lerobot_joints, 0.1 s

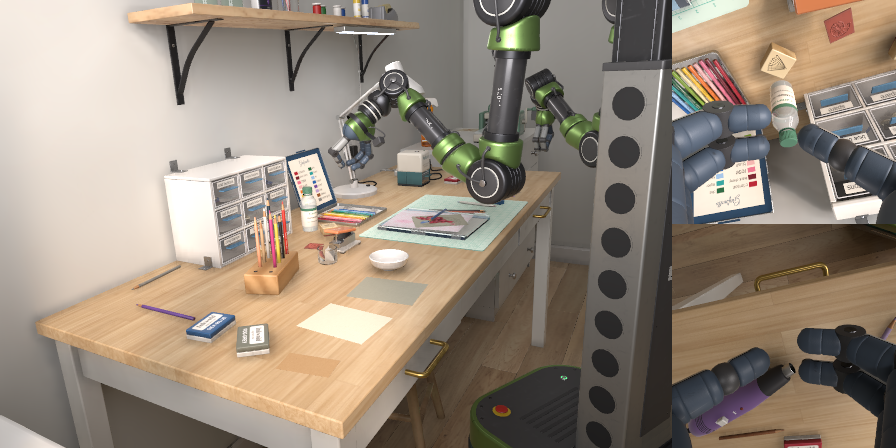R joints 17 5 120 -31 -97 -139, 462 -399 872, 0 0 -100, -35 94 0, 17, tips 0 -18 130, 12 17 131, -12 16 131. L joints 13 -2 133 -45 -97 -109, 459 398 933, 38 18 -91, -12 98 15, 17, tips 0 18 129, 12 -17 131, -12 -16 131. Torso joints 559. Base. Camera -708 1134 1188, 82 -49 -28, -53 -85 -6
{"right_j1.pos": 17.2, "right_j2.pos": 4.8, "right_j3.pos": 120.4, "right_j4.pos": -30.9, "right_j5.pos": -96.9, "right_j6.pos": -139.0, "right_grip.pos": 14, "right_thumb_x.pos": 0.0, "right_thumb_y.pos": -17.9, "right_thumb_z.pos": 129.6, "right_index_x.pos": 11.5, "right_index_y.pos": 16.9, "right_index_z.pos": 131.0, "right_middle_x.pos": -11.5, "right_middle_y.pos": 16.4, "right_middle_z.pos": 130.9, "left_j1.pos": 13.0, "left_j2.pos": -1.6, "left_j3.pos": 133.3, "left_j4.pos": -44.8, "left_j5.pos": -96.6, "left_j6.pos": -109.0, "left_grip.pos": 13, "left_thumb_x.pos": 0.0, "left_thumb_y.pos": 17.6, "left_thumb_z.pos": 129.2, "left_index_x.pos": 11.5, "left_index_y.pos": -16.6, "left_index_z.pos": 131.0, "left_middle_x.pos": -11.5, "left_middle_y.pos": -16.3, "left_middle_z.pos": 131.0, "t1.pos": 559.5, "forward.pos": 0.0, "left.pos": 0.0, "turn_left.pos": 0.0}

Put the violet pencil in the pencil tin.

{"right_j1.pos": 17.3, "right_j2.pos": 5.2, "right_j3.pos": 119.6, "right_j4.pos": -30.8, "right_j5.pos": -96.5, "right_j6.pos": -138.9, "right_grip.pos": 14, "right_thumb_x.pos": 0.0, "right_thumb_y.pos": -18.0, "right_thumb_z.pos": 129.9, "right_index_x.pos": 11.5, "right_index_y.pos": 17.0, "right_index_z.pos": 130.9, "right_middle_x.pos": -11.5, "right_middle_y.pos": 17.0, "right_middle_z.pos": 130.8, "left_j1.pos": 12.5, "left_j2.pos": -1.3, "left_j3.pos": 132.8, "left_j4.pos": -45.1, "left_j5.pos": -96.8, "left_j6.pos": -108.8, "left_grip.pos": 13, "left_thumb_x.pos": 0.0, "left_thumb_y.pos": 17.8, "left_thumb_z.pos": 129.3, "left_index_x.pos": 11.5, "left_index_y.pos": -16.5, "left_index_z.pos": 131.0, "left_middle_x.pos": -11.5, "left_middle_y.pos": -16.6, "left_middle_z.pos": 131.2, "t1.pos": 559.5, "forward.pos": -30.3, "left.pos": 44.6, "turn_left.pos": -5.0}
